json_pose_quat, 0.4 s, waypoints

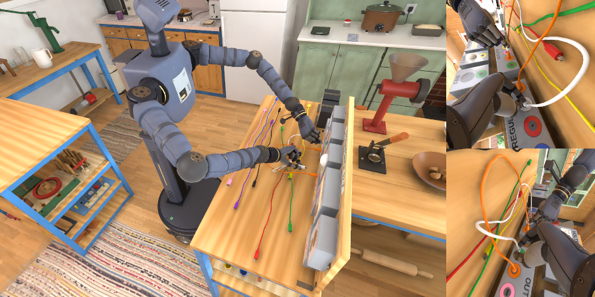R 663 -102 919, 82 -8 -57, 10 100 0, 1, tips 15 35 124, 16 58 125, 7 45 63, -10 43 56, -22 42 51. L 743 69 921, 84 -6 -54, 7 100 -1, 0, tips 9 -48 119, 18 -48 122, 7 -45 63, -10 -43 56, -22 -42 51. Base. Camera 586 -810 1691, -25 67 -70, 95 29 -7
{"right": {"position": [0.663, -0.102, 0.919], "rotation": [0.463, 0.043, 0.885, -0.022], "gripper": 0.001, "thumb": [0.015, 0.035, 0.124], "index": [0.016, 0.058, 0.125], "middle": [0.007, 0.045, 0.063], "ring": [-0.010, 0.043, 0.056], "little": [-0.022, 0.042, 0.051]}, "left": {"position": [0.743, 0.069, 0.921], "rotation": [0.477, 0.029, 0.878, -0.019], "gripper": 0.000, "thumb": [0.009, -0.048, 0.119], "index": [0.018, -0.048, 0.122], "middle": [0.007, -0.045, 0.063], "ring": [-0.010, -0.043, 0.056], "little": [-0.022, -0.042, 0.051]}, "base": [0.000, 0.000, 0.000]}

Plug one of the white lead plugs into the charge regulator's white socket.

{"right": {"position": [0.664, -0.101, 0.918], "gripper": 0.000, "thumb": [0.016, 0.044, 0.121], "index": [0.017, 0.050, 0.123], "middle": [0.007, 0.045, 0.064], "little": [-0.021, 0.041, 0.052]}, "left": {"position": [0.746, 0.072, 0.919], "rotation": [0.478, 0.028, 0.878, -0.017], "thumb": [0.016, -0.045, 0.123], "index": [0.017, -0.053, 0.124], "middle": [0.007, -0.044, 0.074], "ring": [-0.010, -0.040, 0.066], "little": [-0.021, -0.039, 0.060]}, "base": [0.000, 0.000, 0.001]}
